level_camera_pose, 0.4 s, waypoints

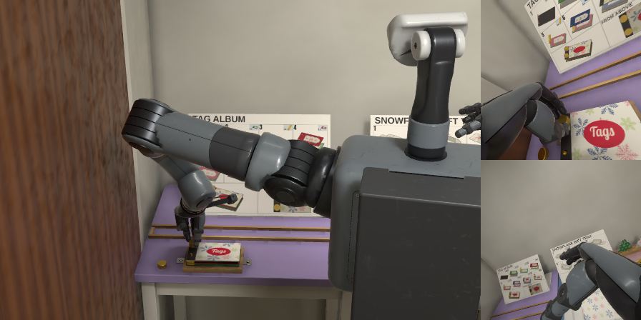R 497 574 1426, -80 50 33, 39 1 92, 96, tips 17 -13 122, 29 106 123, 6 107 125, -18 107 121. L -131 932 1531, 0 100 0, 36 0 -93, 16, tips 17 -32 123, 25 -64 124, 6 -64 124, -14 -43 56. Base. Camera 1787, 0 42 91, 100 1 0
R624644607420550533539501592096t500500500i500500500m500500500r500500500 L467733633500600500536500407016t500500500i500500500m500500500r500500500 B500500500

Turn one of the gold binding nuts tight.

L467733633501600499550499413001t500498500i500501500m500501500
